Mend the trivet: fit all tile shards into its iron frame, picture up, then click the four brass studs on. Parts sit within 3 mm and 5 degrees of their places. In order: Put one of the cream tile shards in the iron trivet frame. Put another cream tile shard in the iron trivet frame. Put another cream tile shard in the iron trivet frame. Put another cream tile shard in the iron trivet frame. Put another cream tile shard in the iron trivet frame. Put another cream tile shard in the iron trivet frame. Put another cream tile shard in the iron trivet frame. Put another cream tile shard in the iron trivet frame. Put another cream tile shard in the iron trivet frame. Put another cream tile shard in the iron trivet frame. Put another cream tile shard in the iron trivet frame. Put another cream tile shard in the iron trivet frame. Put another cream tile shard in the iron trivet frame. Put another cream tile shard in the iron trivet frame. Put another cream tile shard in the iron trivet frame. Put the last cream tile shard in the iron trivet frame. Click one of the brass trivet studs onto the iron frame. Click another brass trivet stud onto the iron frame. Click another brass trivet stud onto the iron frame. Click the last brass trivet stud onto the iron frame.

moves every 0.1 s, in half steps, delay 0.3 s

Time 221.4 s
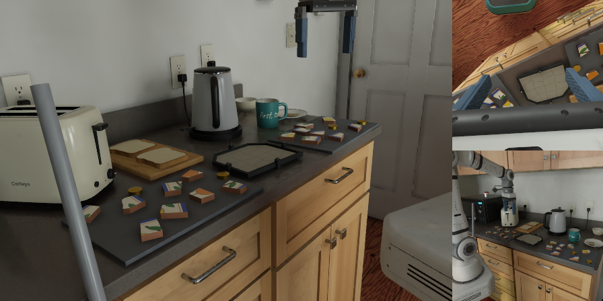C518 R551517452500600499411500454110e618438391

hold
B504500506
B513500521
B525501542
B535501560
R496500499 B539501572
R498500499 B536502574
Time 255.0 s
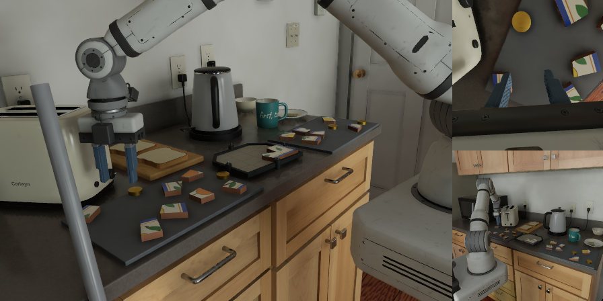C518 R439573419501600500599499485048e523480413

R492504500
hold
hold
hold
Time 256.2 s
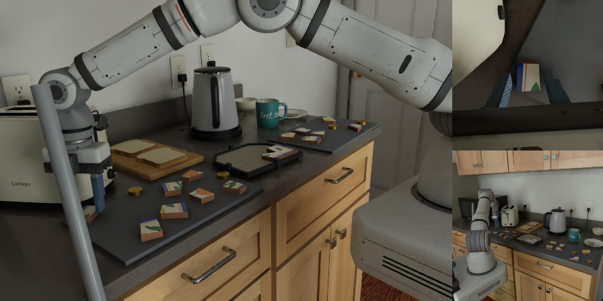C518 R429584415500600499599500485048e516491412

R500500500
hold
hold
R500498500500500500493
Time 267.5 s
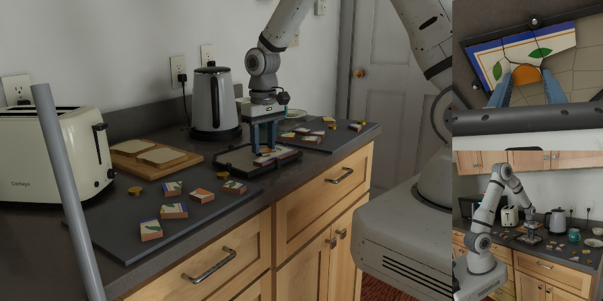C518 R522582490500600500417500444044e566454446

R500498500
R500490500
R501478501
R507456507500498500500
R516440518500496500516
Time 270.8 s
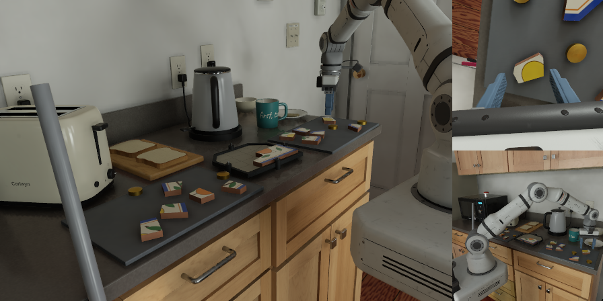C518 R588578574500600500466500406064e596480489

R500520500
R500512500500500500482
hold
hold
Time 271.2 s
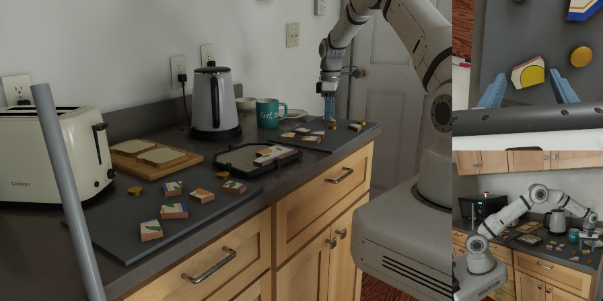C518 R588583574500600500466500406064e596482491

hold
hold
hold
R500498500500500500493
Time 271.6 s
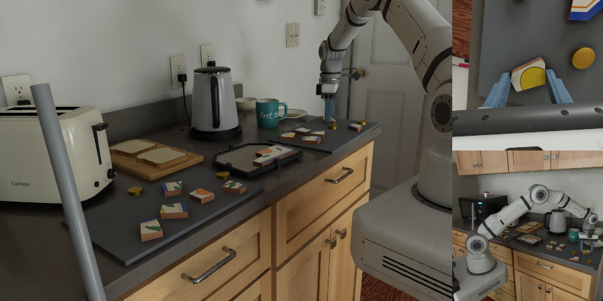C518 R588584574500600500466500406051e596483491

R500488500500500500504
R499474499
R496448493500502500500
R487430482500504500500
R465438455500510500500
R445460430500514500500
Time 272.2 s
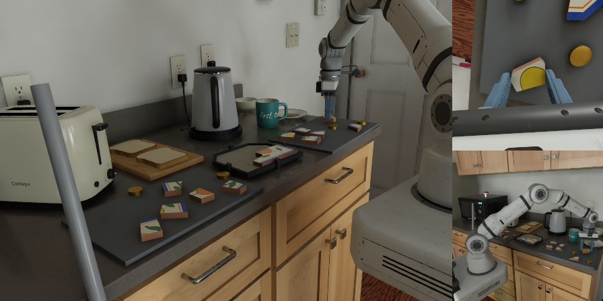C518 R587579573500600500466500406051e596480489

R430482411500520500500
R424492403499522501500
R421498397499522501500
R421500397497522500500
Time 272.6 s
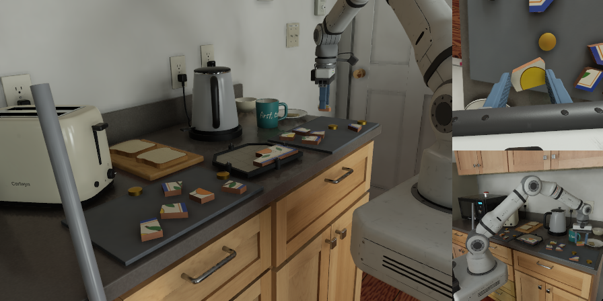C518 R577570561500600500457500410051e591468479

R421500397497522500500
R420500398499522501500
R420500398500522500500
R420498398500522500500
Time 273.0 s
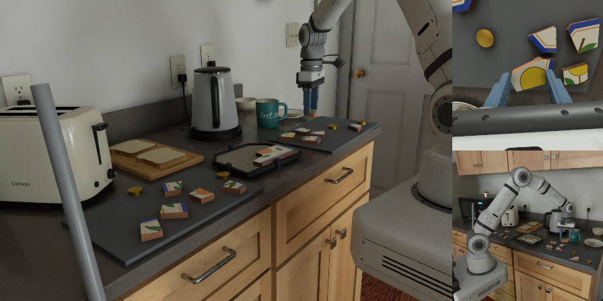C518 R561569540500600500443500418051e585459466

R420498398499522501500
R423500398499522501500
R423500398499522501500
R420502398500522500500
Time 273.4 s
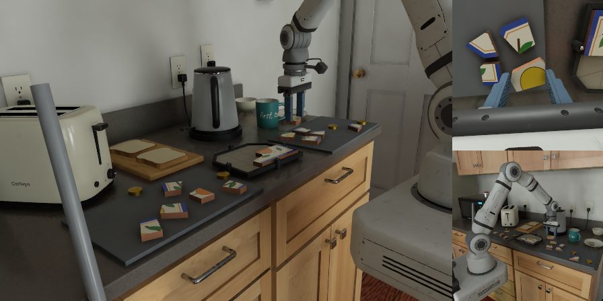C518 R545569520500600500431500428051e579453454

R420510398499522501500
R421520400499522501500
R426526407499520501500
R435530418500518500500
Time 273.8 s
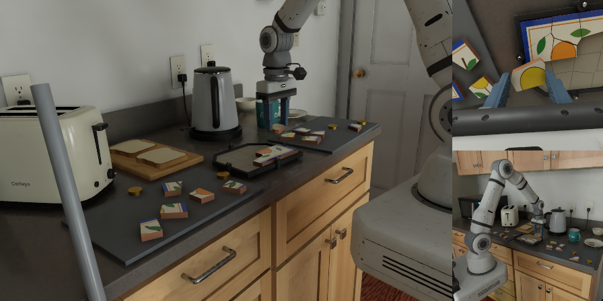C518 R529570499501600500420501439051e574450444

R455524443499512501500
R475516468499508501500
R491506489
hold
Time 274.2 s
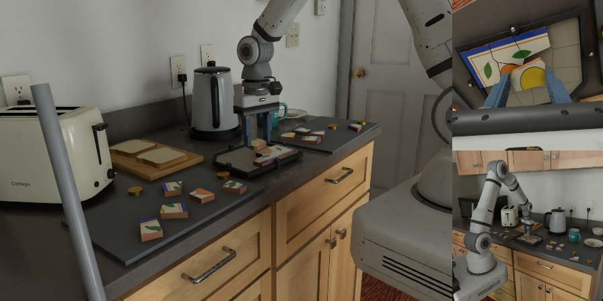C518 R516576482501600500414501450051e566451439

hold
hold
R500506500
R500512500
R500516500
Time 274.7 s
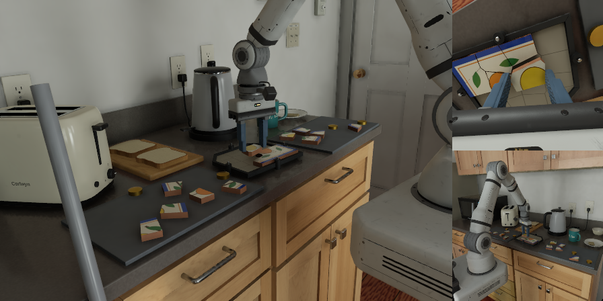C518 R515576481500600500413500451051e566451439

R500516500
R500512500
R503510500
R503508500
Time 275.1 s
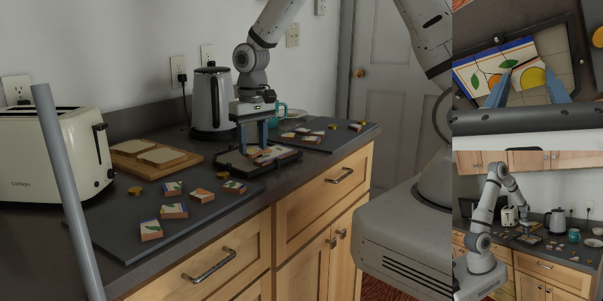C518 R515579481500600500413500451051e564452440

R503506500
R500504500
hold
hold
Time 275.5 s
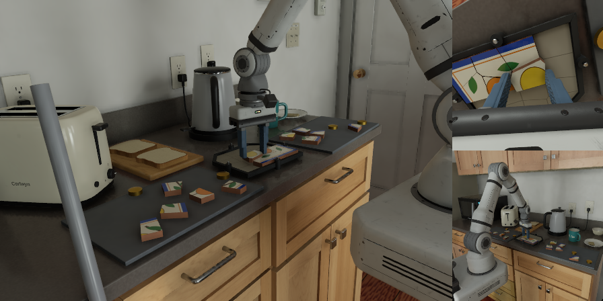C518 R515581481500600500413500451051e563453441

hold
R500498500500500500510
R500498500500500500504
hold
hold
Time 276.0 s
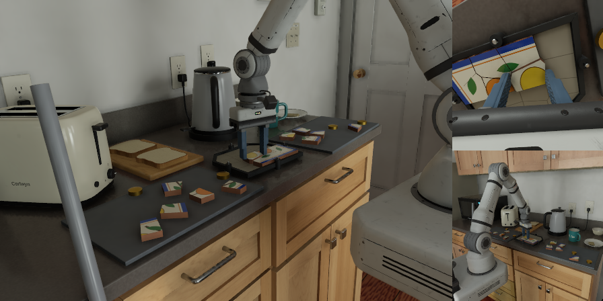C518 R515582481500600500413500451051e563453441

hold
hold
R500496500
R500486500
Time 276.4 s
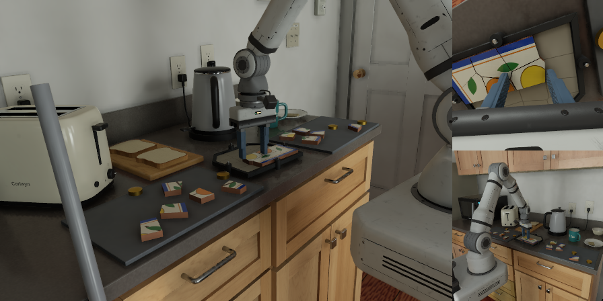C518 R515581481500600500413500451055e563453441

R497468494500498500500
R493446487500494500500
R478442468500482500495
R459456439500468500500
R442476414500454500500
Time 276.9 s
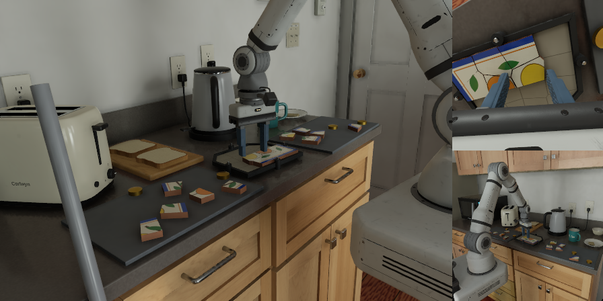C518 R514577480500600500413500450055e566451438

R431490398500446500500
R430498391499444499500
R428500390499442499500
R425500390500442500500
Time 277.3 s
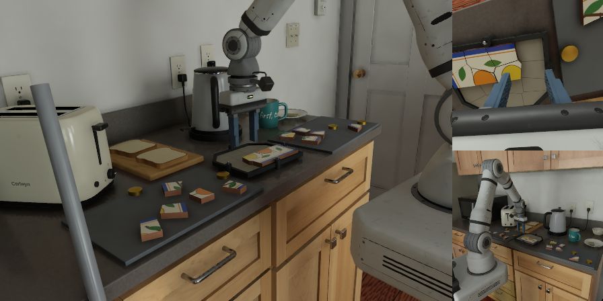C518 R505569467500600500428500430050e565449430

R425502390499442501500
R427508391499442501500
R427516391499442501500
R430526394500444500500
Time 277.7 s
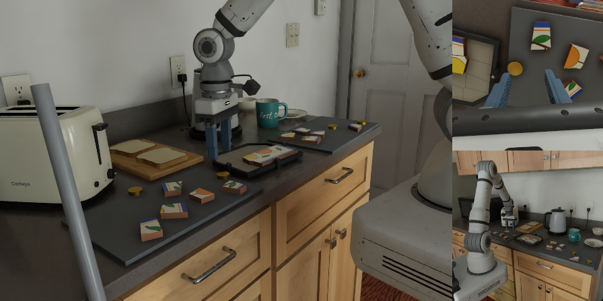C518 R490569445501600500462501408050e557451421

R434532401500448500500
R449530423499460501500
R468522453499476501500
R484512479499488501500
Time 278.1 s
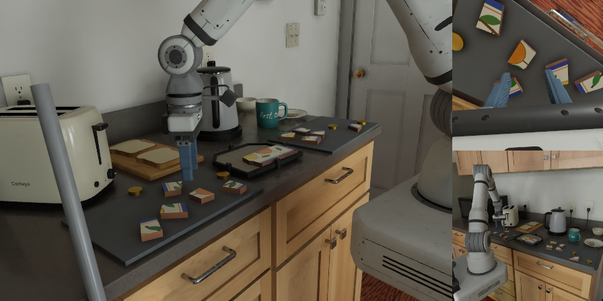C518 R476573423501600501501501400050e546457413

hold
hold
hold
hold
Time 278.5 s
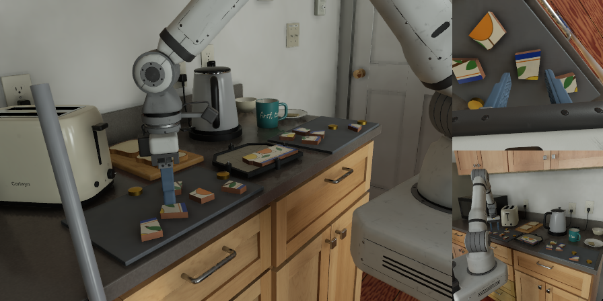C518 R470577414500600500518500402050e542460410

R500512500
R500522500
R501530499
R500530500
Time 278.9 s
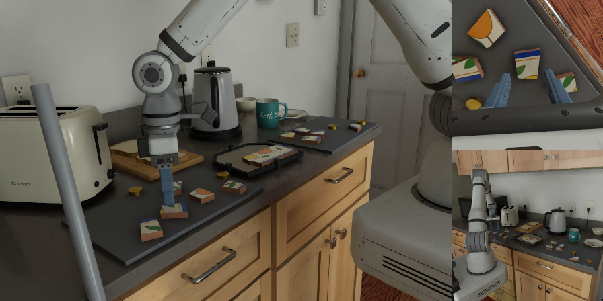C518 R470577414500600500518500402050e542460410

R500522500
R501514501500500500482
hold
hold
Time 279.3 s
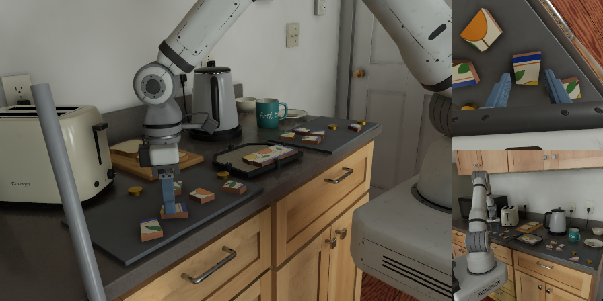C518 R470583414500600500518500402050e539462411

hold
hold
hold
R500498500
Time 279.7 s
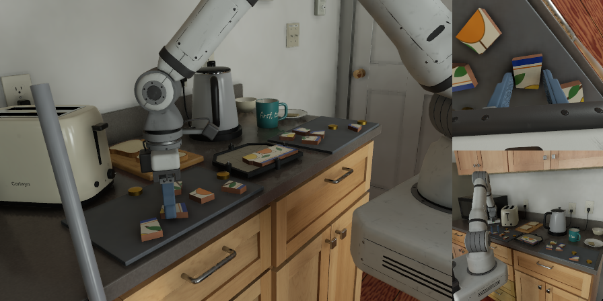C518 R470584414500600500518500402038e539462411

R500488500500500500493
R500474500500502500504
R503448506500508500500
R510428515500520500500
R522434538500546500500
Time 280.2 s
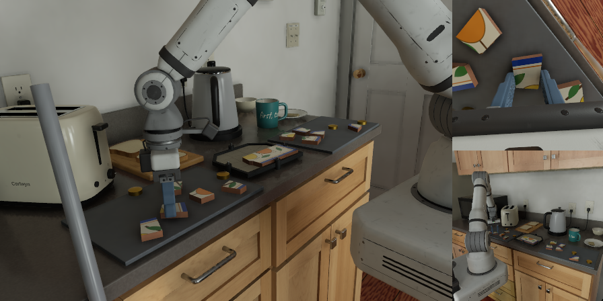C518 R470583414500600500517500402037e540461411

R535458559500572500500
R543482577499592499500
R547494584499602499500
R549500585500606500500
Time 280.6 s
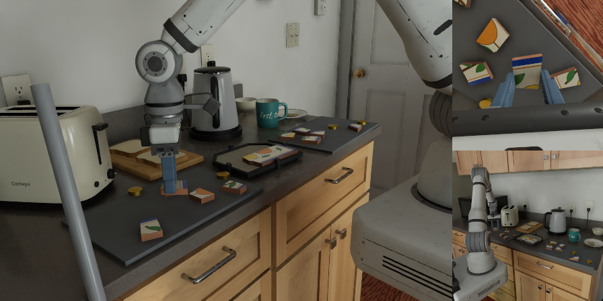C518 R473571419500600500495500400037e548455413

R549500585501606499500
R551500585501606499500
R551500585500606500500
R550500587501608501500
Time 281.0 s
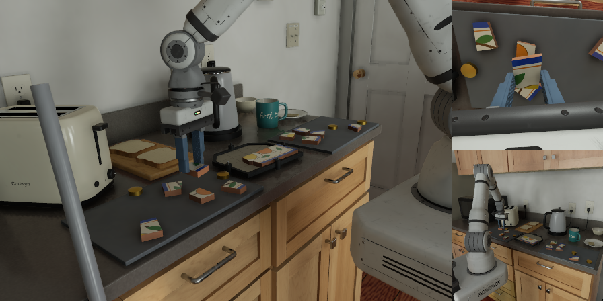C518 R482569436500600499430500428037e554452420

R551502585501608499500
R549510585501606499500
R550520584500604500500
R546530580500600500500
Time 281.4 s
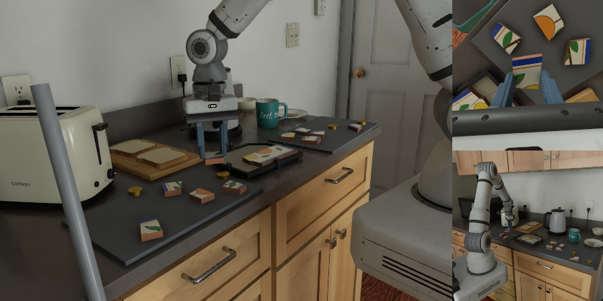C518 R493570453500600500400500496037e559451427

R541532570500588500500
R528526549501560499500
R516514527501534499500
R506506508501514499500
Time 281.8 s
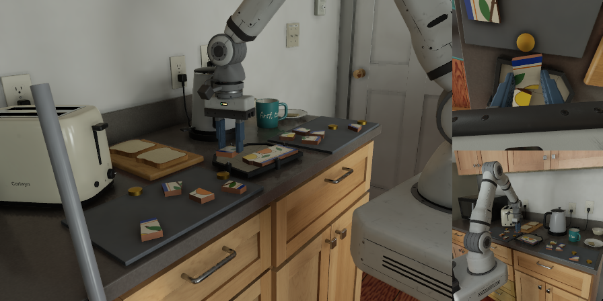C518 R502574470500600499422501563037e561452435

hold
R500500500
hold
hold
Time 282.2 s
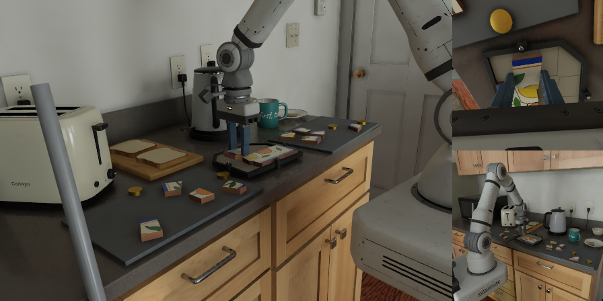C518 R505577475501600500439501579037e560453437

R500506500
R499512499
R499516499
R500516500500500503500
R503512500
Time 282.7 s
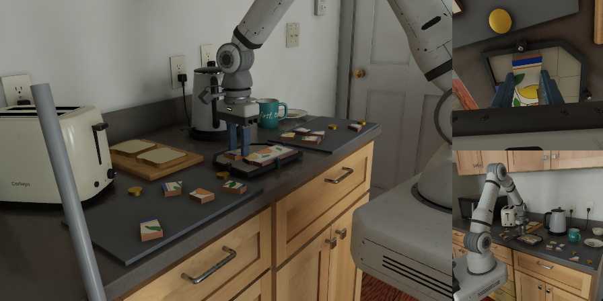C518 R505578475501600500438501579037e560454438

R504510498
R501508499
R501510499
R500508500
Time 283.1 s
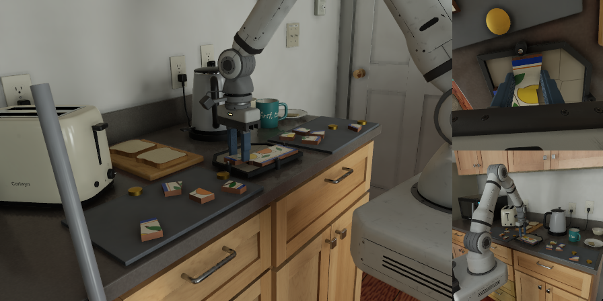C518 R506581475500600500438500579037e559454439

R500506500
R499502499
hold
hold
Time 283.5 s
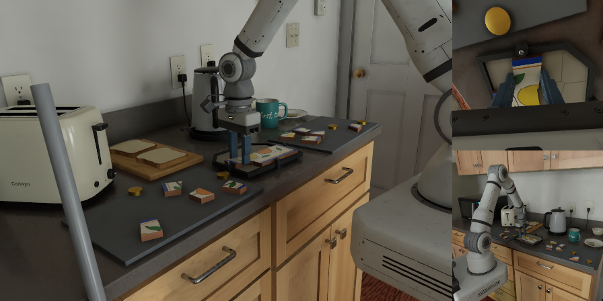C518 R506583475500600500438500579037e558455439

hold
R500500500500500500510
R500500500500500500504
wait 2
R500494500
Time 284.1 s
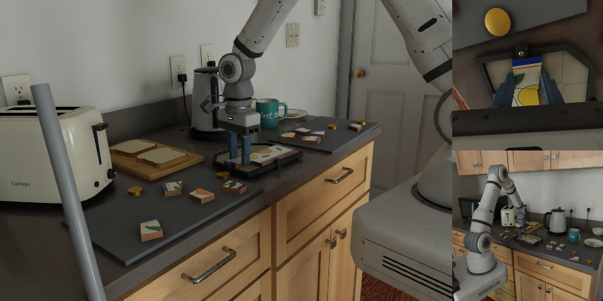C518 R506583475500600500438500579037e558455439

R500484500
R498464496
R495440487500502500500
R484434468500504500522
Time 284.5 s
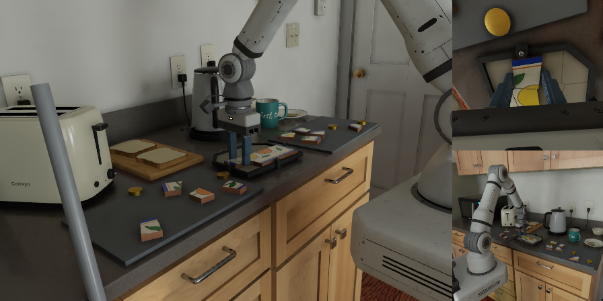C518 R506582475500600500438500579041e558455439

R468450438500506500500
R451474415500508500500
R443488401499510499500
R443496395499510499500
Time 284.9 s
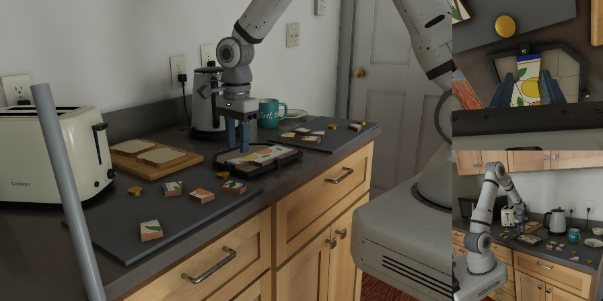C518 R503571470500600500440500580042e563450432

R443500392500510500500
R441502391500510500500
R441500391499510501500
R440500392499510501500
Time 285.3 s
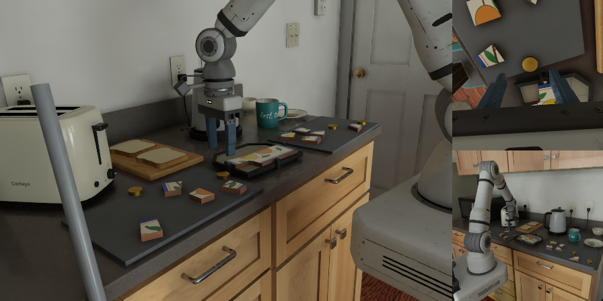C518 R492569450501600500445501584063e558451424

R441500394499510501500
R441506394500510500500
R441516394500510500500
R444526397499510501500
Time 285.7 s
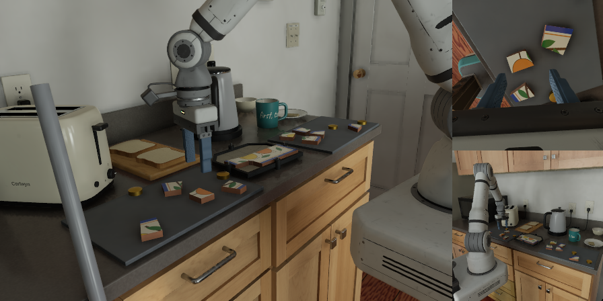C518 R480569428500600500451500587063e551453415

R448532404499510501500
R459530425499508501500
R474522452
R488510478
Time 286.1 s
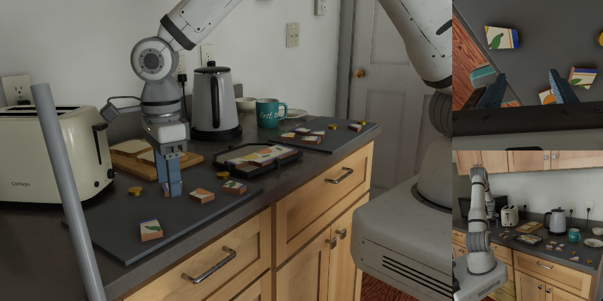C518 R468573407501600500458500591063e542460406

R497502494
hold
hold
hold
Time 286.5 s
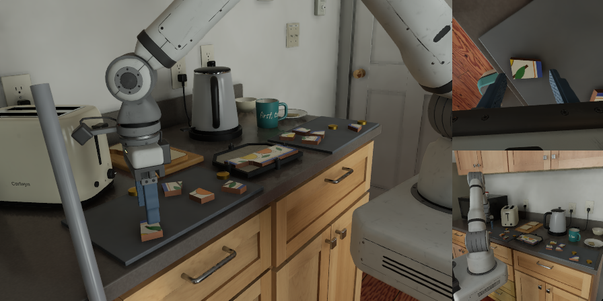C518 R463577398500600500460500592063e538463403

R500512500
R500524500
R500532500
R500530500
R503522500
